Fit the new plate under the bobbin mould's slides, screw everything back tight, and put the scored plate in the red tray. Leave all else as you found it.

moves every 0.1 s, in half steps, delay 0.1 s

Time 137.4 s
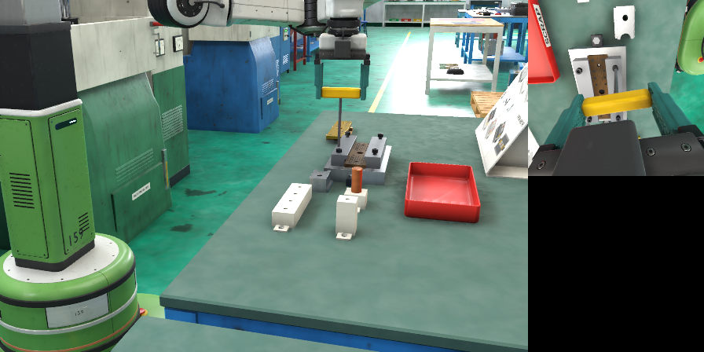C519 R541556555500600500402500522083e532515634

R500500498500608500500
R500500500500608500500
R500498500500608500500
R500498500500608500500e500496502
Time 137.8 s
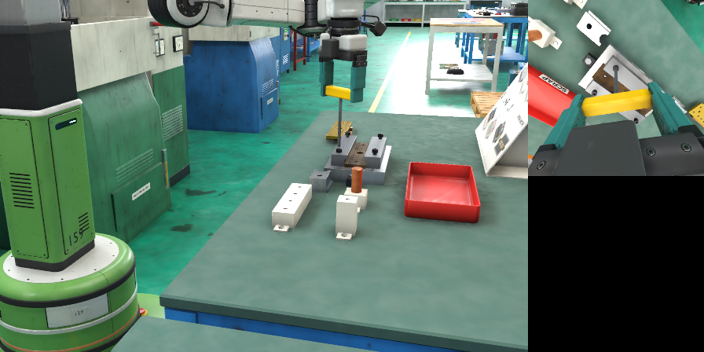C519 R541556554500600500449500586083e532516634

R500500500500608500500
R498500500500600500500
R498498500498562500500
R500498500498522500500e498494504
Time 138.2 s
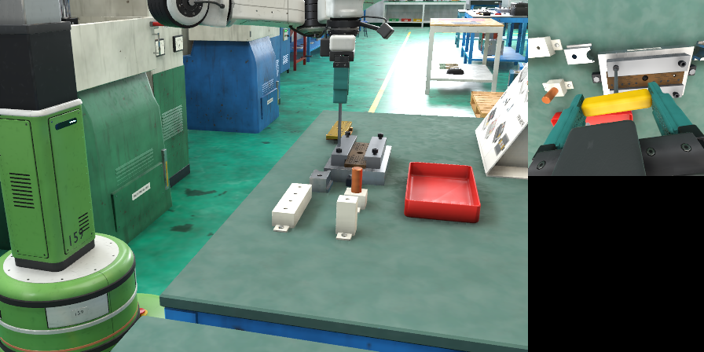C519 R541556554500600500520500598083e532516634

R500500500500504500500
hold
hold
R500504500
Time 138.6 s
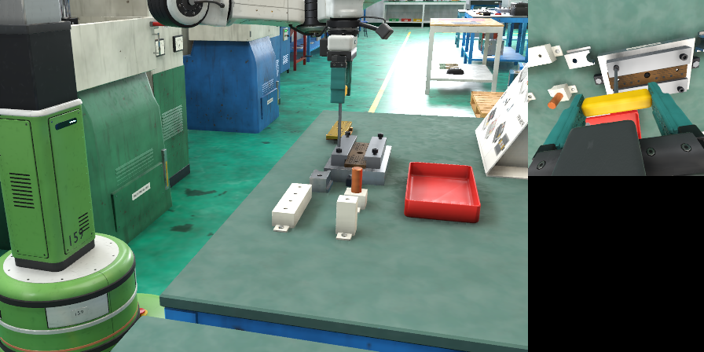C519 R541556554500600500525500597083e532515634

R500508500
R500512502500494500500
R500512502500480500500
R500508500500444500500e500490502
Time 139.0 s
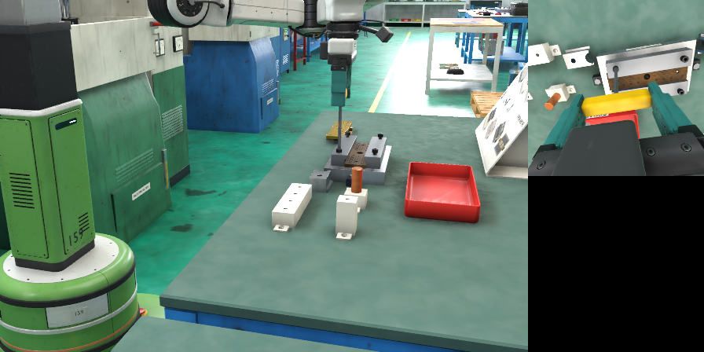C519 R541557554500600500523500597083e531516634

R500502500500410500500e500484504
R500502500500394500500
R500502500500392500500
R500502500500392500500
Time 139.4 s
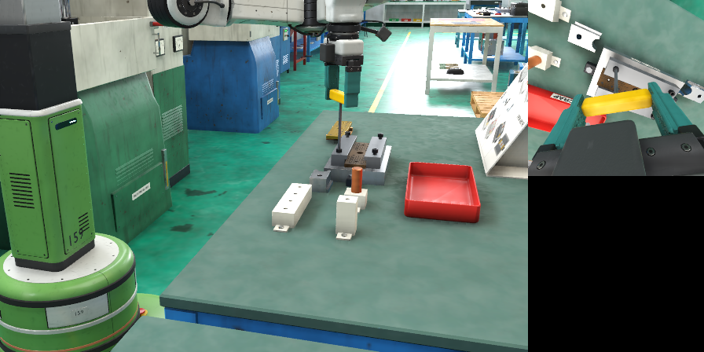C519 R541558555500600500457500590083e531515635

R500502500500390500500e500504498
R500502500500390500500
R500502500500392500500
R500502500500392500500e500504498
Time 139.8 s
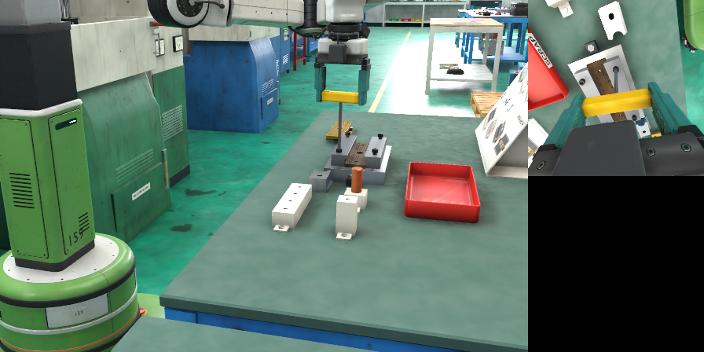C519 R541558555500600500405500531083e531516635

R500502500500392500500e500486502
R500502500500392500500
R498502500500390500500e500494500
R498502500500390500500
